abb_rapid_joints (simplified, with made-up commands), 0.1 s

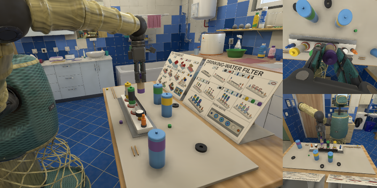R joints 133 32 63 100 -55 -83 56, 703 -80 223, 1 1 -100, 2 -100 -1, 35. Torso joints 473. Base. Camera 671 -818 431, 4 93 -37, 100 -7 -5
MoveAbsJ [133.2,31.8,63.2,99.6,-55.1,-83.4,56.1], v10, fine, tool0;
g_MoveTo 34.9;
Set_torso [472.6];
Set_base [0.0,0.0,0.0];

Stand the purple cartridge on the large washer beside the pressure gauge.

MoveAbsJ [132.7,34.3,61.6,103.2,-56.9,-81.8,56.5], v300, fine, tool0;
g_MoveTo 31.1;
